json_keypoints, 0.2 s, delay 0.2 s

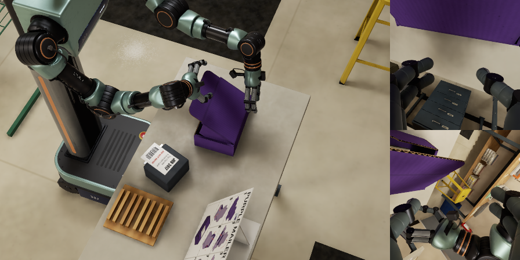R 534 -20 255, 17 77 -62, -49 61 63, 92, tips 0 -55 146, 12 54 147, -12 54 147. L 705 18 142, 20 -34 -92, -1 94 -34, 56, tips 0 37 145, 12 -36 146, -12 -36 147. Base. Camera 924 -1047 1767, -20 47 -86, 94 35 -3
{"right": {"points": [513.8, -112.7, 329.2, 560.9, -54.3, 220.1, 506.4, 13.8, 290.8], "thumb": [0.0, -55.2, 145.6], "index": [11.5, 54.1, 146.5], "middle": [-11.5, 54.3, 146.9]}, "left": {"points": [680.6, 57.9, 252.5, 704.3, 53.3, 129.0, 704.9, -17.9, 155.0], "thumb": [0.0, 37.2, 145.1], "index": [11.5, -35.8, 146.3], "middle": [-11.5, -35.6, 146.6]}, "base": [0.0, 0.0, 0.000]}

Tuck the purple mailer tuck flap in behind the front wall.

{"right": {"points": [507.9, -111.1, 329.6, 558.9, -45.2, 226.5, 494.7, 16.4, 295.9], "thumb": [0.0, -55.7, 145.4], "index": [11.5, 54.4, 146.5], "middle": [-11.5, 55.0, 146.5]}, "left": {"points": [680.4, 57.9, 252.4, 704.2, 53.3, 128.9, 705.0, -18.0, 155.0], "index": [11.5, -35.9, 146.3], "middle": [-11.5, -35.9, 146.6]}, "base": [-0.2, 0.1, 0.000]}
